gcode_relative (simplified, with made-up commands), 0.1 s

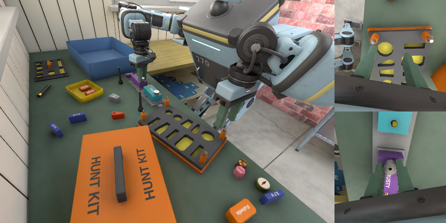R 415 -146 62, 0 0 -100, 94 33 0, 21. L 384 323 136, 0 0 -100, 100 0 0, 45. Base. Camera 726 499 419, -47 -63 -62, -83 55 7

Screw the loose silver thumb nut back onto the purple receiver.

T1 G91 G1 X0.0 Y0.0 Z0.0 A0.0 B0.0 C-2.2 S16.4
